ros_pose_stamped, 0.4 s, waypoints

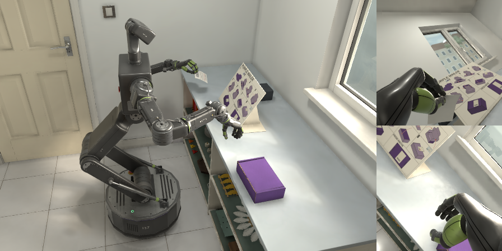R 469 -352 912, -1 0 -100, 94 35 -1, 31, tips 15 24 124, 21 70 125, 4 70 125, -12 71 122, -27 73 109. L 414 359 939, 68 -57 -47, -37 29 -88, 0, tips 16 -41 124, 22 -52 125, 4 -52 125, -12 -50 121, -27 -49 109. Base. Camera 29 -1658 1905, 14 81 -56, 99 -16 1
right_pose: {position: {x: 0.4692, y: -0.3515, z: 0.9124}, orientation: {x: -0.572, y: -0.820, z: 0.002, w: 0.005}}
right_gripper: {position: 0.0306}
right_thumb: {thumb_x: 0.0151, thumb_y: 0.0241, thumb_z: 0.1238}
right_index: {index_x: 0.0211, index_y: 0.0697, index_z: 0.1252}
right_middle: {middle_x: 0.0041, middle_y: 0.0697, middle_z: 0.1248}
right_ring: {ring_x: -0.0120, ring_y: 0.0707, ring_z: 0.1217}
right_little: {little_x: -0.0275, little_y: 0.0728, little_z: 0.1093}
left_pose: {position: {x: 0.4138, y: 0.3589, z: 0.9388}, orientation: {x: -0.367, y: 0.773, z: -0.470, w: 0.214}}
left_gripper: {position: 0.0000}
left_thumb: {thumb_x: 0.0155, thumb_y: -0.0413, thumb_z: 0.1237}
left_index: {index_x: 0.0216, index_y: -0.0517, index_z: 0.1252}
left_middle: {middle_x: 0.0036, middle_y: -0.0524, middle_z: 0.1250}
left_ring: {ring_x: -0.0120, ring_y: -0.0496, ring_z: 0.1207}
left_little: {little_x: -0.0271, little_y: -0.0494, little_z: 0.1088}
base: {forward: 0.0000, left: 0.0000, turn_left: 0.000}

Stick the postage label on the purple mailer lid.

right_pose: {position: {x: 0.4694, y: -0.3516, z: 0.9125}, orientation: {x: -0.572, y: -0.820, z: 0.002, w: 0.005}}
right_gripper: {position: 0.0311}
right_thumb: {thumb_x: 0.0152, thumb_y: 0.0238, thumb_z: 0.1239}
right_index: {index_x: 0.0211, index_y: 0.0703, index_z: 0.1252}
right_middle: {middle_x: 0.0040, middle_y: 0.0696, middle_z: 0.1248}
right_ring: {ring_x: -0.0121, ring_y: 0.0706, ring_z: 0.1217}
right_little: {little_x: -0.0275, little_y: 0.0727, little_z: 0.1093}
left_pose: {position: {x: 0.4139, y: 0.3587, z: 0.9390}, orientation: {x: -0.367, y: 0.773, z: -0.470, w: 0.214}}
left_thumb: {thumb_x: 0.0161, thumb_y: -0.0495, thumb_z: 0.1205}
left_index: {index_x: 0.0207, index_y: -0.0445, index_z: 0.1223}
left_middle: {middle_x: 0.0040, middle_y: -0.0506, middle_z: 0.1237}
left_ring: {ring_x: -0.0127, ring_y: -0.0501, ring_z: 0.1211}
base: {forward: -0.0015, left: -0.0903, turn_left: 0.022}
